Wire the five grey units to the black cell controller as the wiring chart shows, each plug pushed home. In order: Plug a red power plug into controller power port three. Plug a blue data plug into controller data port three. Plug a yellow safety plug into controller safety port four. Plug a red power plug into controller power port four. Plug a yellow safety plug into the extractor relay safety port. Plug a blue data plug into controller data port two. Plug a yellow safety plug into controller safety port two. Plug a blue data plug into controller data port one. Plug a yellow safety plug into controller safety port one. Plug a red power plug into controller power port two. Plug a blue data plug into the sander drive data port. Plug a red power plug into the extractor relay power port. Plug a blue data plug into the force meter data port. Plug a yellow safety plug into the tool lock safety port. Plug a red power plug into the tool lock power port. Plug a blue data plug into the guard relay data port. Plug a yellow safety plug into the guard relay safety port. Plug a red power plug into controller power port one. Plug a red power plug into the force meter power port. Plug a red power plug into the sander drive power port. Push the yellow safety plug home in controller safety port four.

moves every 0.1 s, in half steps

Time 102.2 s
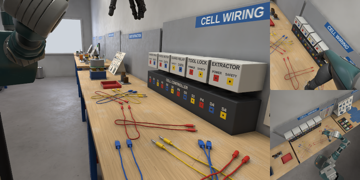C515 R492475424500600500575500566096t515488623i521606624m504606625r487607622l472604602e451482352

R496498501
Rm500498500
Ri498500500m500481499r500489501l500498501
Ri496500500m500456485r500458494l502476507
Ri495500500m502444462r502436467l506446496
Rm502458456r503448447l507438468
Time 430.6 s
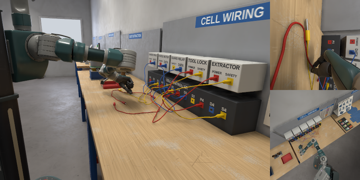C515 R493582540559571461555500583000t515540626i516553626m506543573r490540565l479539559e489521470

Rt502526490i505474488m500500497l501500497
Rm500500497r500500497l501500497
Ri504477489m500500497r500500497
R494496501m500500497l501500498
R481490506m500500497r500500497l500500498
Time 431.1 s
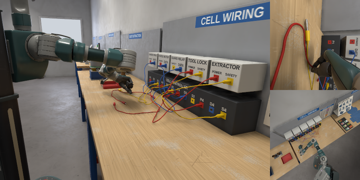C515 R492581540559571461555500583000t515542625i517551626m506544569r490540561l479539555e489521470

R466482511500498500500m500500497l500500498
R453478512m500500497r500501497l500500498e493494526
R449480510500496498500m500500497l500501498e491494528
R451482508500496498500m500500497r500501498e493496524
R454484505m500501498r500501498
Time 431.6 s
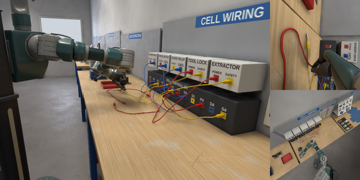C515 R480577543561570463553499585000t515542625i517552626m506544564r490541558l479540552e487520477

R472490502l500501499
Rm500501499r500501499
Rr499501499l500501499
hold
Rr499501499
R494496499500498500500
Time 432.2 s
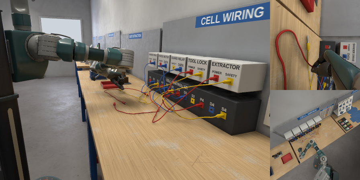C515 R478576544560570463553500585000t515542625i517552626m506545563r490542556l478541551e486520479

R475486499r500501500
R453476499500498500500
R438472498500496498500
R432472496499494496500
R429478490e481478545
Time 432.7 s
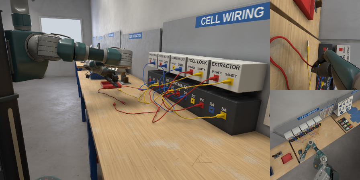C515 R466570543562570465550499587000t515542625i517552626m506545563r490543556l478541551e484521485

R428486486498496498500e475438558
R429498480498494498500e468428562
R429508474497494496500e462436563
R435516470497496496500
R439522470500496498500e452468555
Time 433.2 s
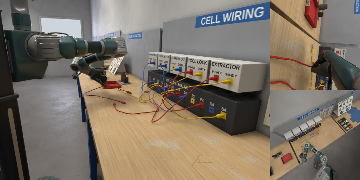C515 R448571538566568467545499589000t515542625i517552626m506545563r490543556l478541551e474506501

R441530469500496498500e446478556
R443532471498496498500e447488552
R449532472498496498500e450498545
R458528476e458506535
R474518485e477506519
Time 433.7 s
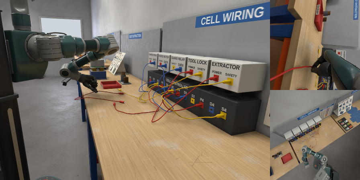C515 R434579531568567469542499591000t515542625i517552626m506545563r490543556l478541551e460503514

Re493502506
hold
hold
hold
hold
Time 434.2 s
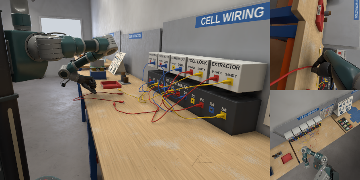C515 R433580530568567469542500591000t515542625i517552626m506545563r490543556l478541551e459504515

hold
R496500501
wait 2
R498500498
hold
Rt502521492i504480491m500500501l500500501
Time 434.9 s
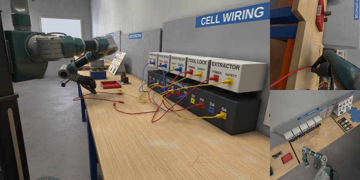C515 R433580530568567469542500591000t515542625i517552626m506545563r490543556l478541551e459504515

Rt501507497i501493497m500499505r500498504l500500503e496488503
Rt501492499i499509500m500499509r500497508l501498507
Rt500486499i498515500m500501508r500498506l501499505
Rt500485499i498516500m500500506
Ri499510500m500499503r500500502l500500502
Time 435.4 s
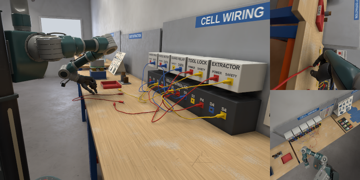C515 R433580530568567469542500591008t515531624i515564625m506545572r490540563l479540557e458503516

Rt500496500i500502500m500499501
Rt501500500m500500501r500500502
Rr500500502l500500501e496490503
Rt500501500e489482506
R498498498
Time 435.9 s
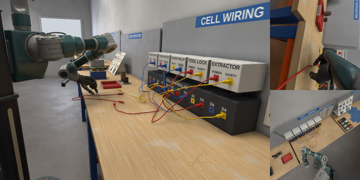C515 R433580530568567469542500591013t515528624i515566626m506544574r490540566l478540559e457501516

Rl501499501
R502484502500494500500e496468499
R509458506500484500500e496430491
R518450511499470496500e508420478
R528462515498454492500e522434467
